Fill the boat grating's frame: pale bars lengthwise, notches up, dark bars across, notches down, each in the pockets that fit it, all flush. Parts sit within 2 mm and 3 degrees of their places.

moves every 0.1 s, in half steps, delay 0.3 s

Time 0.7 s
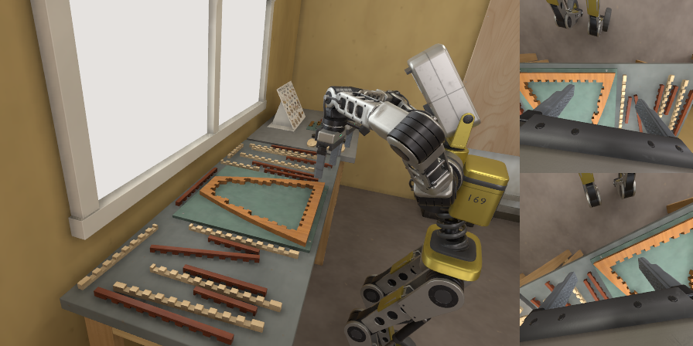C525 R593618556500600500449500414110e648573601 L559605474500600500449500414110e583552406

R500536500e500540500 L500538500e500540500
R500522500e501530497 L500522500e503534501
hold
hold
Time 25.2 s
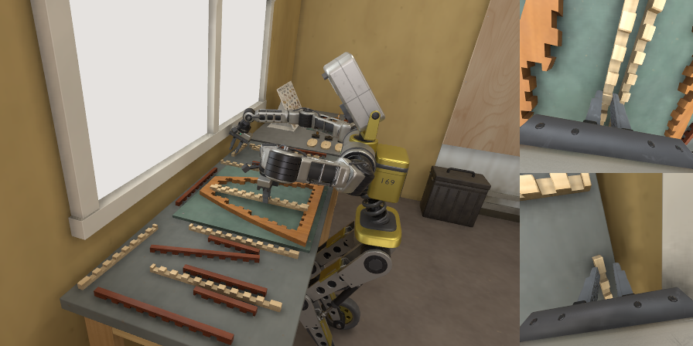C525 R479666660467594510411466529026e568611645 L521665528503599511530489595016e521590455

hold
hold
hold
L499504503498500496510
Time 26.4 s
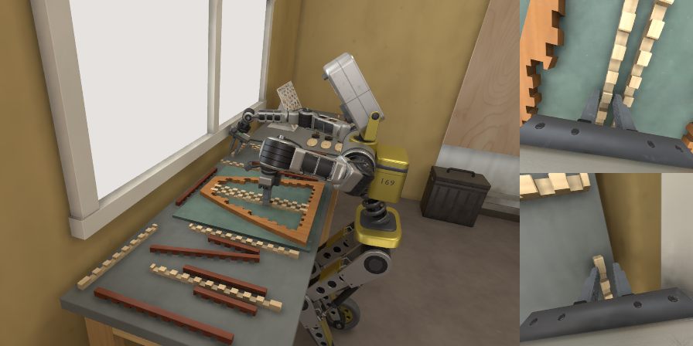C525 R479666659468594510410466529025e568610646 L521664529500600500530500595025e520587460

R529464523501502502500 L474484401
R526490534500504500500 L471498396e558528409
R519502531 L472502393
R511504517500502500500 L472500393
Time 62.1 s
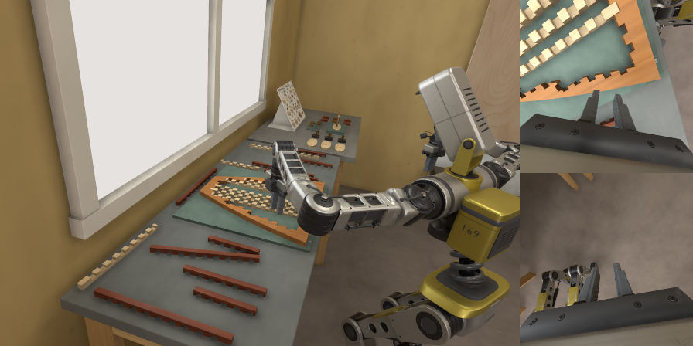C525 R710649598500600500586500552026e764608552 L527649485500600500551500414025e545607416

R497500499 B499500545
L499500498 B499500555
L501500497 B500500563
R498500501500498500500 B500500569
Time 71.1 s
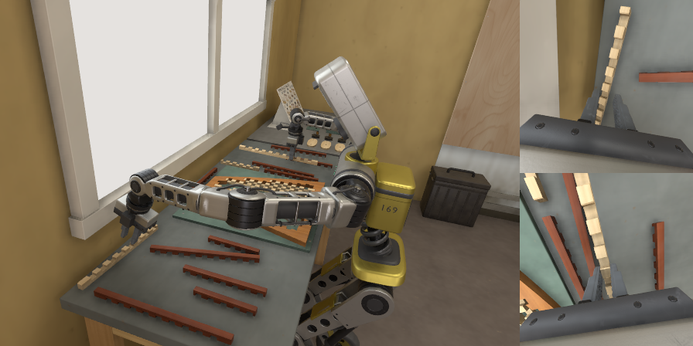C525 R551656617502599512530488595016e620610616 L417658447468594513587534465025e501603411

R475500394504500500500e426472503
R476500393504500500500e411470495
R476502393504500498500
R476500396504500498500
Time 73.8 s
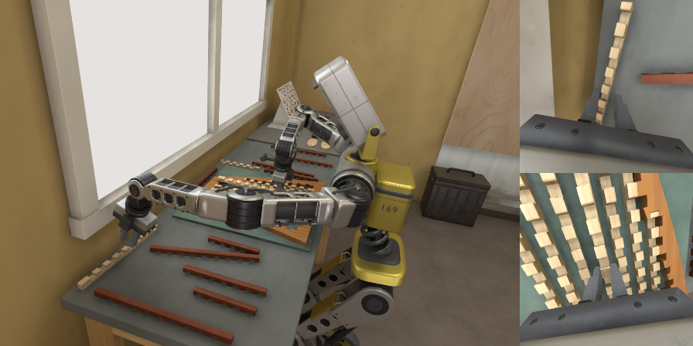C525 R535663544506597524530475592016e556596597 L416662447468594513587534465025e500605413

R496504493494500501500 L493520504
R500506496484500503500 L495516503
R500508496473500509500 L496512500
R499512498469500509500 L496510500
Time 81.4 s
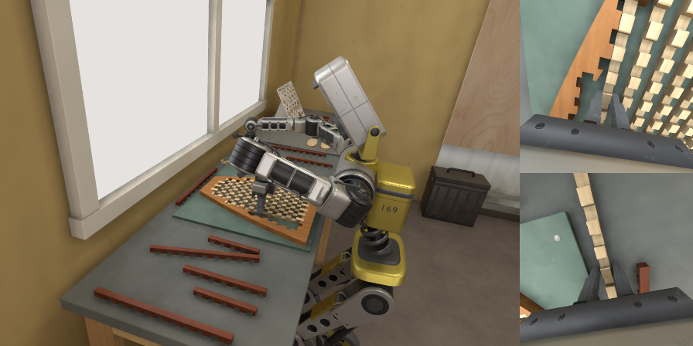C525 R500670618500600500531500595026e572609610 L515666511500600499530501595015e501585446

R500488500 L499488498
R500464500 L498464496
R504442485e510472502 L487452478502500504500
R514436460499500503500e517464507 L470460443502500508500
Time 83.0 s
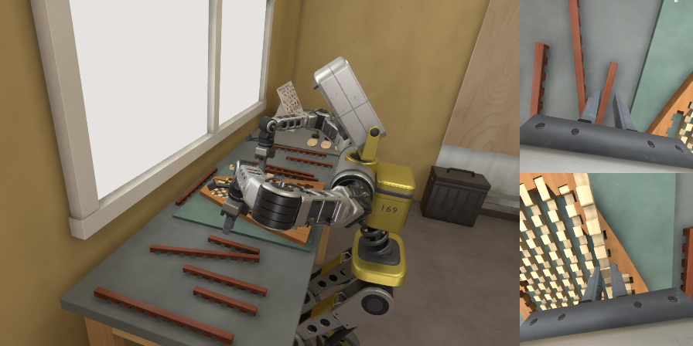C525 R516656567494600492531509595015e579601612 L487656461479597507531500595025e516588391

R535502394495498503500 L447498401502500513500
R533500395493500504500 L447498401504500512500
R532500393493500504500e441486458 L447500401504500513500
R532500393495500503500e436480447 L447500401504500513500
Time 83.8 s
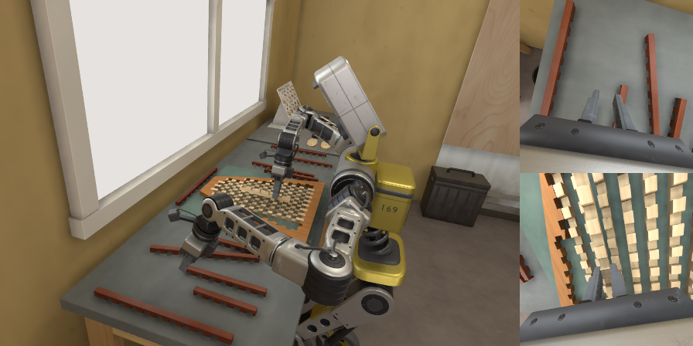C525 R529656520490598484529518594015e558597599 L463656418462591513531500595025e541611368

R521514429e457502436 L465510433502500508500
R514520455496500502500e473508460 L476512456501500506500
R507518479e488506479 L487510478
L496506491
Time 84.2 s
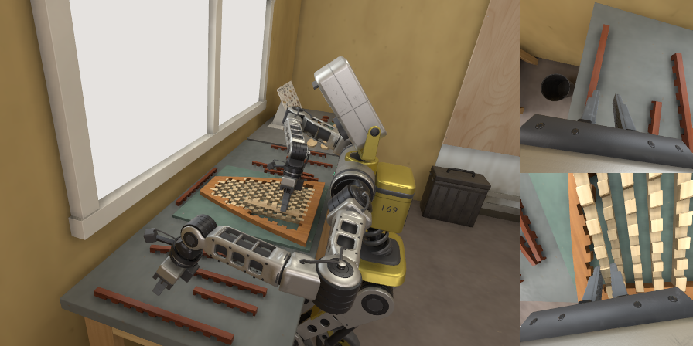C525 R536658499488597480528523593015e545594583 L452657399454588515532500595025e545614367

hold
hold
hold
hold
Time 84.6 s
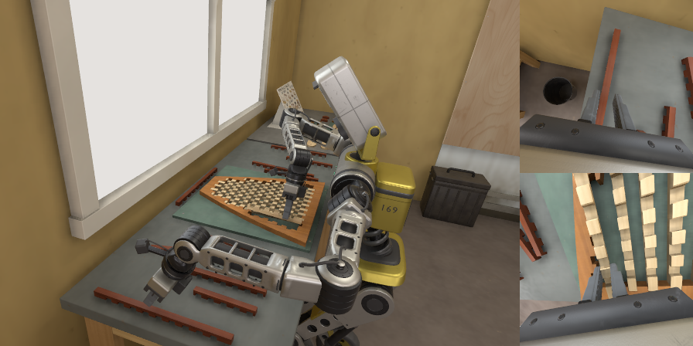C525 R537660494487597479528524593015e541595577 L450659394453587516532500595025e546614367

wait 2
R500508500 L500502500
R502516499 L500506500
R504514498 L500510500
R506506499499500498500 L500512500
R506506499497500495500 L500516500
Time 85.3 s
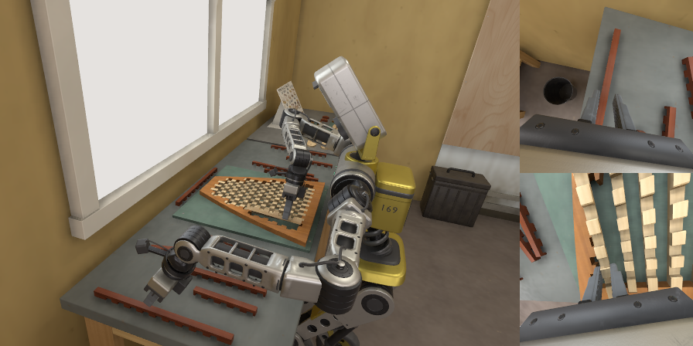C525 R537662495487597479528524593015e541596577 L450659394453587516532500595025e546614367

R504506498497500490500 L500518500
R501506502498500492500 L500520500
R500504504 L500520500
R501504506501500497500 L500518500
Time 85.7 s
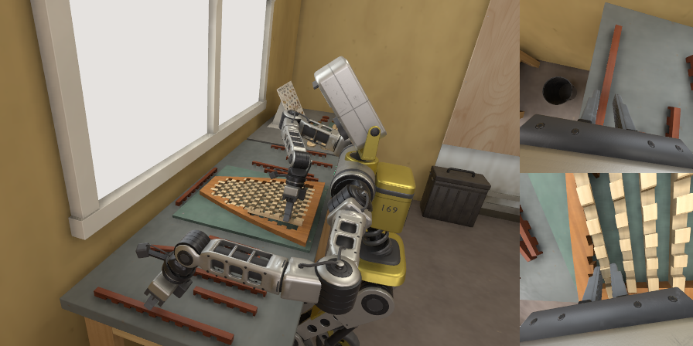C525 R538663494490597477529525592016e540597578 L450662394453587516532500595025e546614367

R502504508505500497500 L498516501
R501506506517500494500 L500514500
R502510504528500493500 L500510500
R501514502531500491500 L500506500
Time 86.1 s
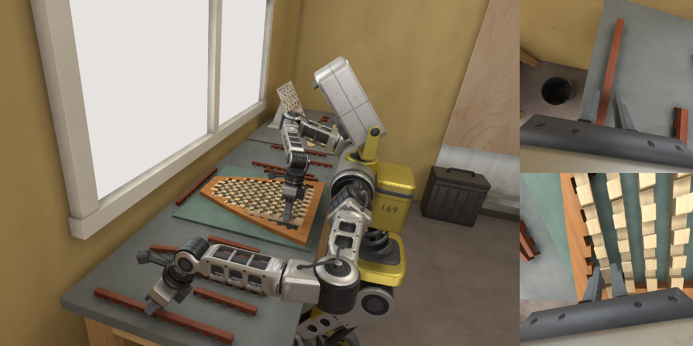C525 R538664495493597477530524592016e541599579 L450666394453587516532500595025e546614367

R500514500529500490500 L500504500
R500514500517500494500 L500502500
R500512500 L500502500
hold
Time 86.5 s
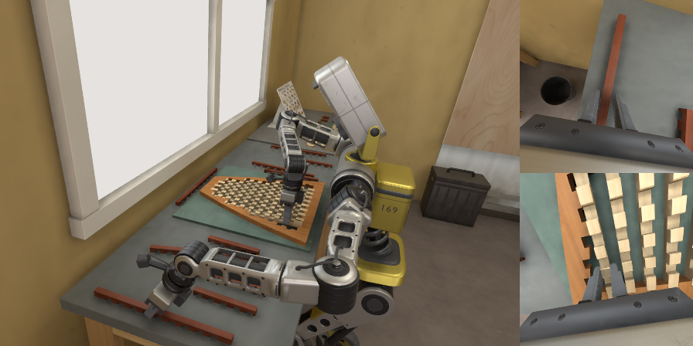C525 R538665495499600495530505595016e537596570 L450668394453587516532500595025e545614367

R500502500
hold
hold
R500502500500500500510 L500500500500500500475
hold
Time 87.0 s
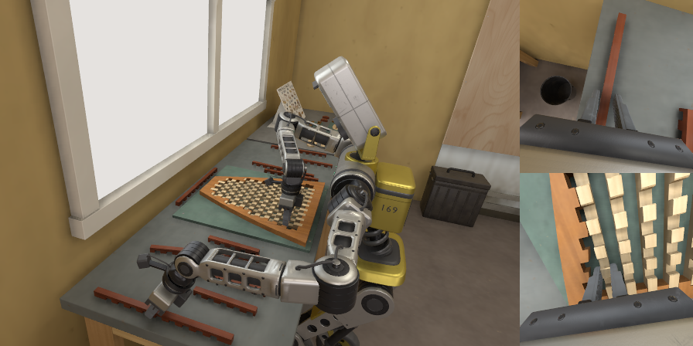C525 R538667495500600500531500595015e535596565 L450669394453587516532500595025e545614367

hold
hold
R500486500 L500488500
R500464500 L500464500
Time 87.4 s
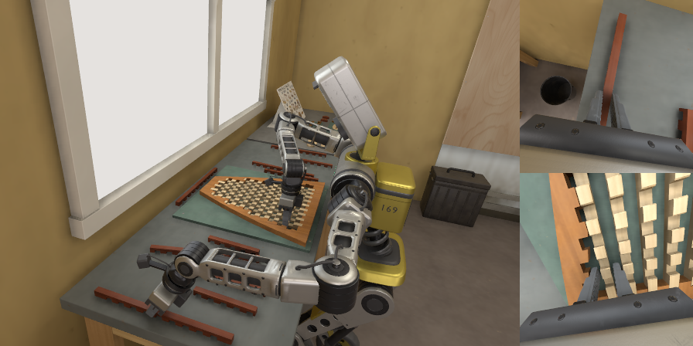C525 R538668495500600500531500595025e535596565 L450669394453587516532500595015e545614367

R492450520501500502500 L506444513500504500500
R479452553503500505500 L518436536502510499500
R468466580503500510500 L531446563502518499500
R463484596504500512500 L542466584504524500500
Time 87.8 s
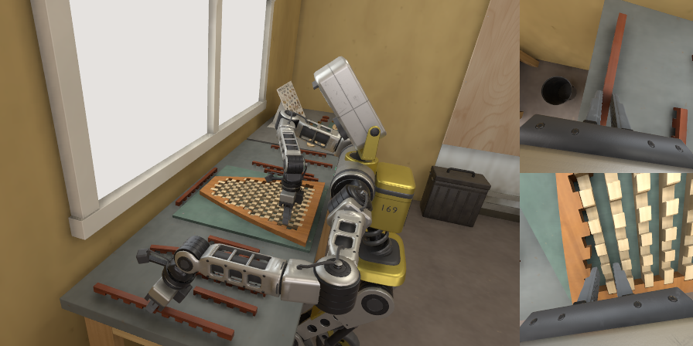C525 R537661496500600500530500595025e537593567 L450662395453587516533500595015e546614367

R459496603504500512500 L548486597506528499500
R458500605504500512500 L549496600505530497500
R462498604505498511500 L550500602504530496500
R464498604506500513500 L552500601505530497500
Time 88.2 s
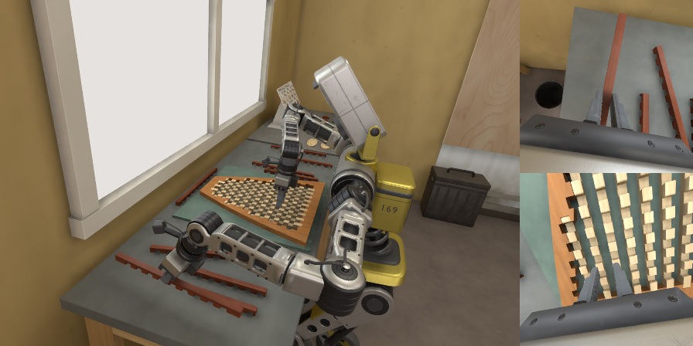C525 R531657513493600502530500595025e544591580 L458654409456586524545498589015e547615366

R468500607504500513500e575506566 L553500599505530497500
R475500608504500513500 L554500601505530497500
R484498608504500513500 L556500600503530496500
R493498608504500513500 L557500597503530496500
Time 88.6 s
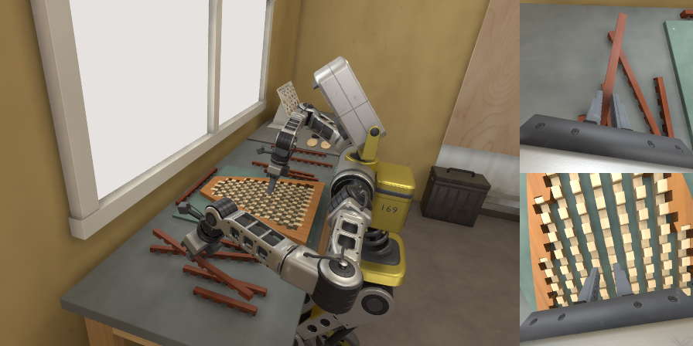C525 R523656536484599505530500595025e558593598 L469654431464586536564494577015e546614367

R502498608505498515500 L559500593504530496500
R511500608505498515500 L561500592504530496500e460470522
R523500605505500515500 L563500592503530496500e452464528
R532498602505500515500 L565498591504528498500e449462536
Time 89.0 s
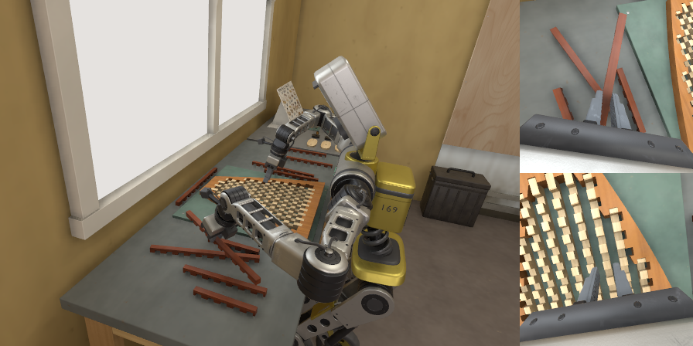C525 R521656563472596508529501596025e583599613 L483654455477586546581490558015e537609370

R541498600505500515500 L568500589504528496500
R545500600504500513500 L567498587503528496500
R543504592504500513500 L569500586503528496500
R539506583505500511500 L573500585502528495500
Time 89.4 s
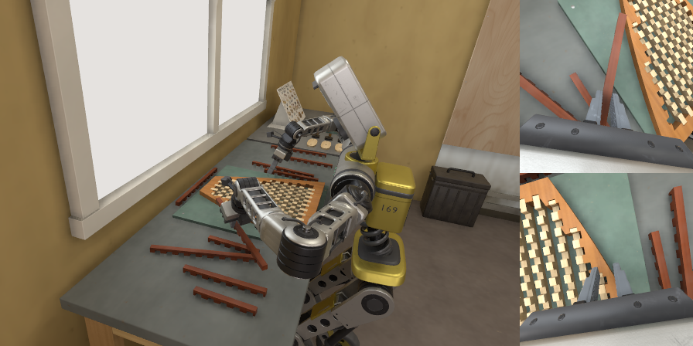C525 R526656583463592511528501596025e603604617 L496654472488585551590488541015e529603375

R532508565504500509500 L572500583502528495500e441466574
R519512544504500507500 L574500582503528496500e445464587
R510512524 L576500581503528496500e449470592
R504506509 L577498580502528495500e453478599
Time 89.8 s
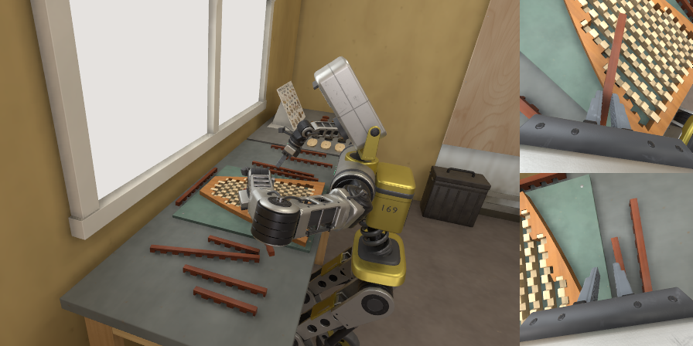C525 R536657603454588514528500596025e632614612 L514654493504585553597484518015e513593393

L576498578502526495500e460482604
L576498578502526495500e468486607
L575500579502526495500e476494610
L576500578502526495500e484500613
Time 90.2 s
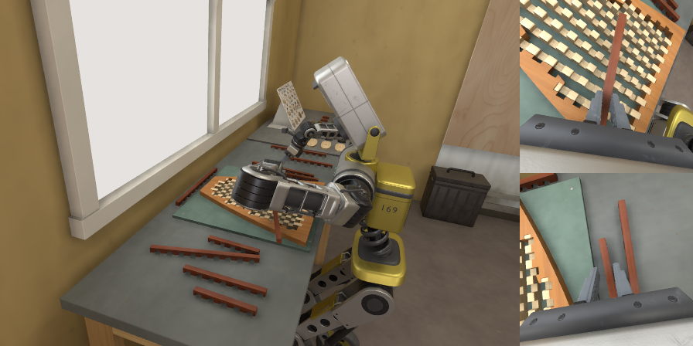C525 R538658607452587514528500596025e635615611 L529654508516584551598481500015e505588409

L572502574503526496500
L563506565501524497500
L546514549501516497500
L527520531502510499500
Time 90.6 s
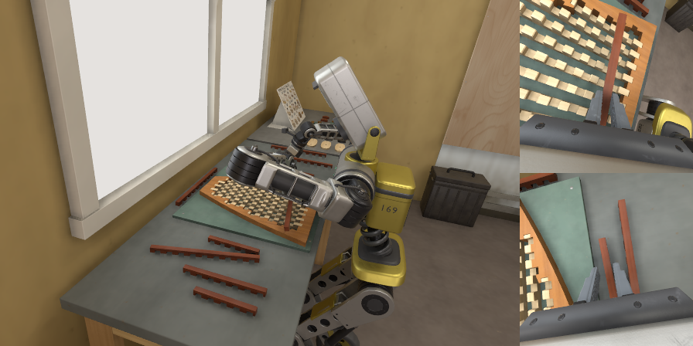C525 R538658607452587515528499596025e635615611 L548654526531583547595477478015e500587439

L512516514
L503508505500502500500
hold
hold
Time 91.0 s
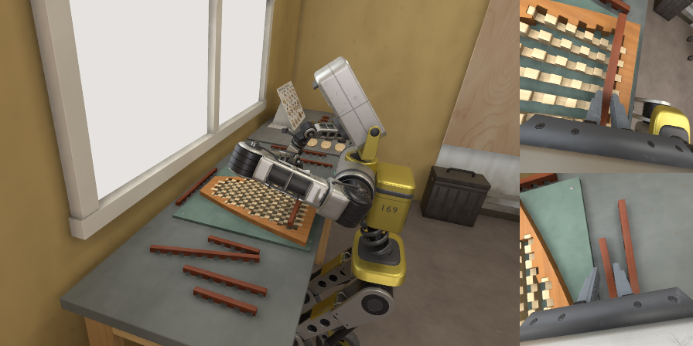C525 R538658606452587514528499596025e635615611 L555658533536582544592476470015e500590450

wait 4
R500502500 L502508499
R500506500 L501514497
R500510500 L500512496
R500514500 L497508495
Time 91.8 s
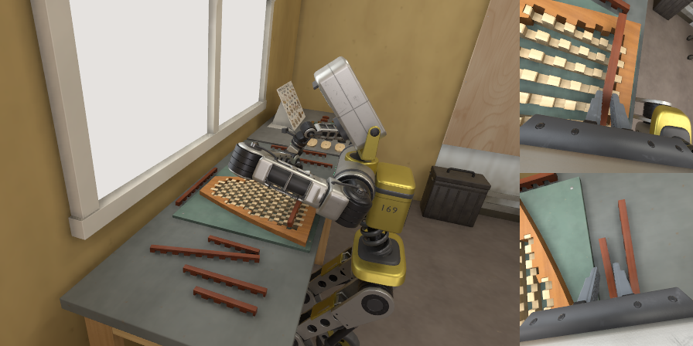C525 R538658606452587514528500596025e635615611 L555658534536582544592476469015e500590451

R500516500 L497508495497500499500
R500518500 L497510495496500500500
R500520500 L497508499496500502500
R500520500 L497504504
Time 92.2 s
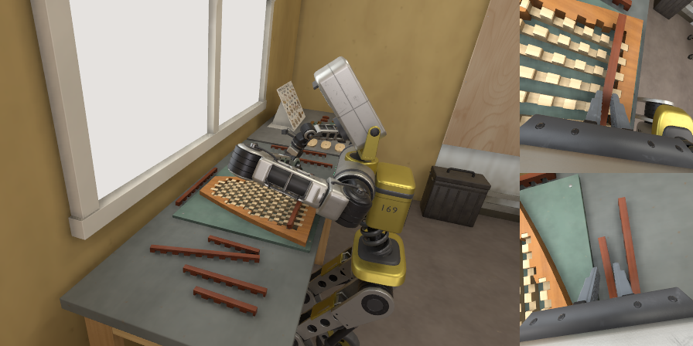C525 R538661606452587514528499596025e635615611 L555660533536583544592476469015e500591451

R502518499 L494506505499500503500
R500516500 L493506504499500507500
R500514500 L497506504503500516500
R500512500 L499508503509500527500
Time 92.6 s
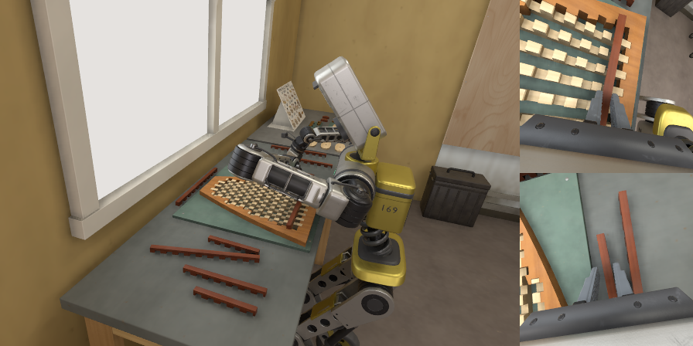C525 R538665606453587514528500596025e635615611 L555662533536584542592476470015e500592452

R499508503 L501512502508500530500
R499506503 L503514501508500525500e526462534
Re499506498 L503512501505500515500
R500502500 L503510501
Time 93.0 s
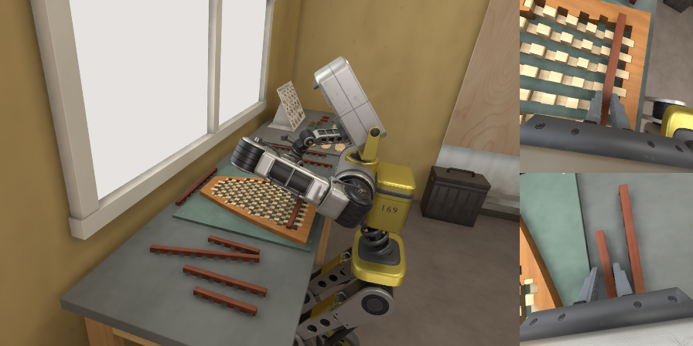C525 R538668606452587515528499596025e635615611 L555663533526586544594487470015e502586455

L503508501
L501504502502500499500
hold
hold
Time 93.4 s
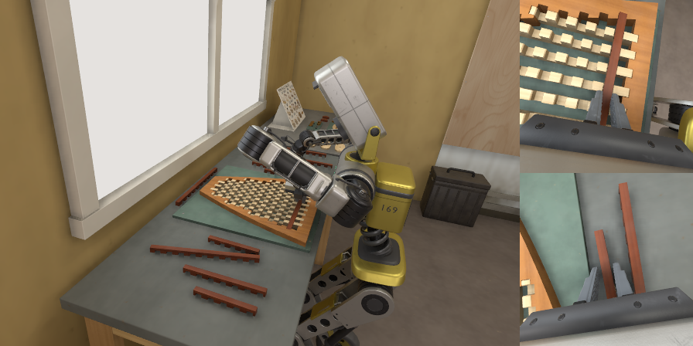C525 R538669607452587514528500596025e635616611 L555665533515587547595500470015e506581460

R500500500500500500475 L501504502500500500510
hold
L504504500
hold
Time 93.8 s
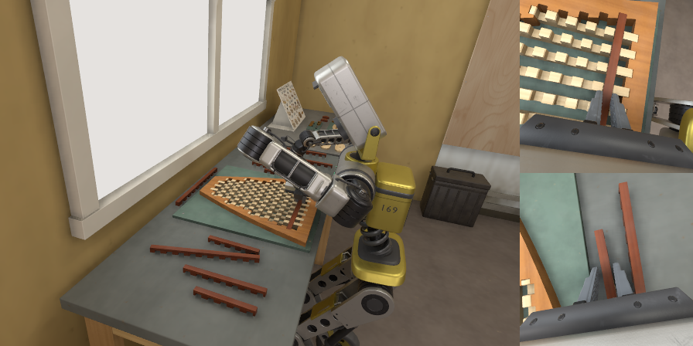C525 R538669606452587514528499596025e635616611 L555666533515587547595500470015e505581460

R500496500 L504500500
R500478500 L504480498
R499456498498498501500 L498456492500504500500
R492440484498492501500 L482452464500514500500
R481438467498484501500 L466462436500526500500
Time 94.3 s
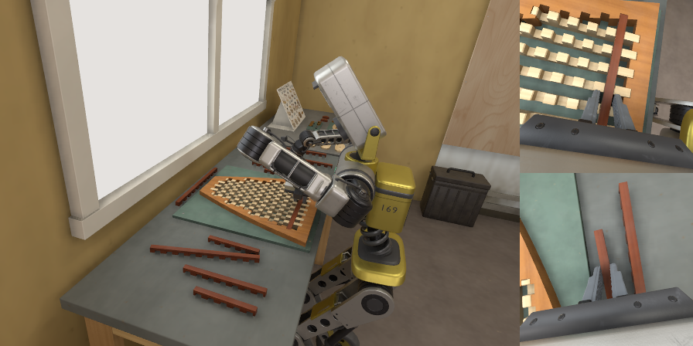C525 R538668606453587514528499596015e635616611 L555665533515587547595500470025e505582460

R470454448496474500500 L455478417500534500500
R467476438494466501500 L452492408500538500500
R466492434495464503500 L451500406500540500500
R466498432495464503500 L451502406500540500500
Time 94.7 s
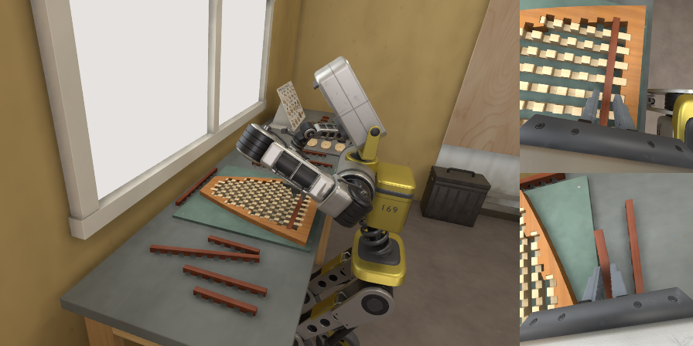C525 R536657603451587511522501597015e633615612 L551657526520587546592500460025e504578446

R469500433494464501500 L452502403497538499500
R472500434493464499500 L452502403497538499500e527542402
R472498434494466501500 L450502404498540501500e533532417
R472500434494466501500 L449502405498540501500e534528428
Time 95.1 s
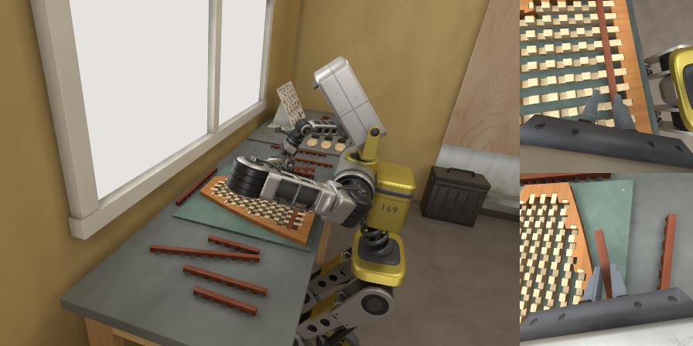C525 R528654589449586494496505600015e625612615 L540655506532586539577501436025e501590418

R472500434495464498500 L450502404498538501500e534526438
R474500435495464498500e438478501 L450502404497538499500e533520448
R477500435495466498500e439478499 L450502404497540499500e529516459
R478498437493466499500e437482495 L450502404498540501500e528510466
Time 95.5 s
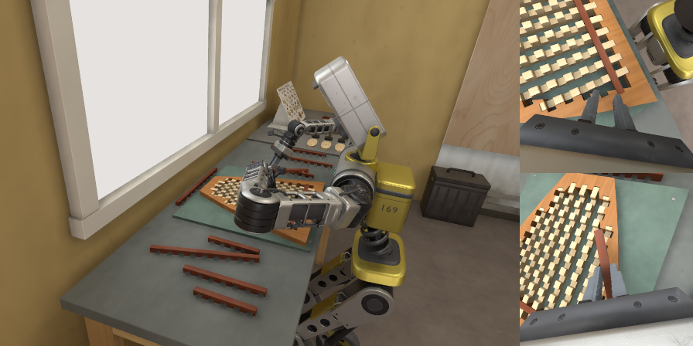C525 R521654573454585475467510594015e610607617 L528655483542586527552501415025e510599395

R478500437495464498500 L450502404498538501500
R478500437495464498500 L450502404498538501500
R478498437495466498500 L449502405498540501500
R481498438494466496500 L449502405496540500500
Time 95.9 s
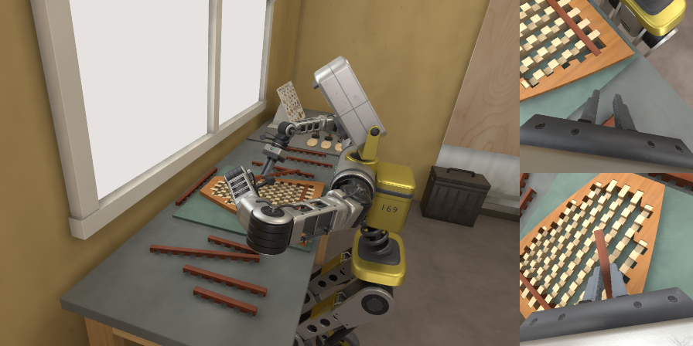C525 R516654560463585462446514583015e599604617 L519655465548586516529501404025e515602388

R482500440496464496500 L450502404496538500500
R482500442496464497500 L450504404498538501500
R482500442496466497500 L454508411498536501500e511502490
R483500444496466496500 L460510424496530502500e506498495
